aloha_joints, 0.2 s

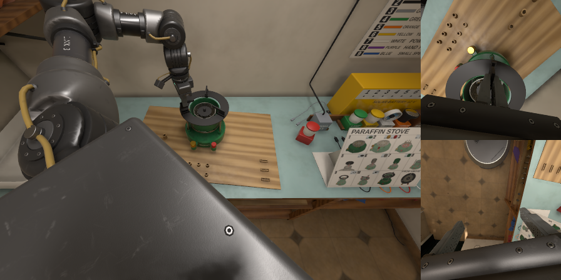R joints 134 43 -113 138 -72 26 -148, 375 -274 444, 0 0 -100, 48 88 0, 110. L joints 110 71 -121 109 -77 2 103, 416 502 275, 0 0 -100, 41 91 -1, 5. Torso joints 892. Base. Head 43 56. Camera 102 50 777, 41 39 -83, 69 -73 0
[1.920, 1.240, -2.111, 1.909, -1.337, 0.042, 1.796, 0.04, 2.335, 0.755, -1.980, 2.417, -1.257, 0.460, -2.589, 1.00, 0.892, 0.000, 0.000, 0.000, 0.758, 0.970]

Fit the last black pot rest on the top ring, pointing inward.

[1.884, 1.237, -2.116, 1.887, -1.306, 0.019, 1.807, 0.00, 2.335, 0.756, -1.981, 2.418, -1.257, 0.460, -2.590, 1.00, 0.892, 0.000, 0.000, 0.000, 0.758, 0.970]
